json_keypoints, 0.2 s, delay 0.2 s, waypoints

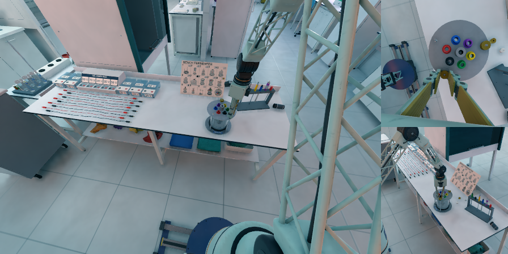R 747 72 208, -1 0 -100, 93 -36 -1, 27. Base. Camera 55 223 865, 62 11 -78, 18 -98 0
{"arm": {"points": [748.1, 71.6, 327.9, 725.5, 80.0, 208.0, 769.1, 63.0, 207.8]}, "base": [0.0, 0.0, 0.000]}

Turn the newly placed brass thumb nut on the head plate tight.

{"arm": {"points": [748.0, 71.6, 328.6, 740.2, 85.4, 208.7, 755.5, 58.5, 208.6]}, "base": [0.0, -0.5, 0.000]}
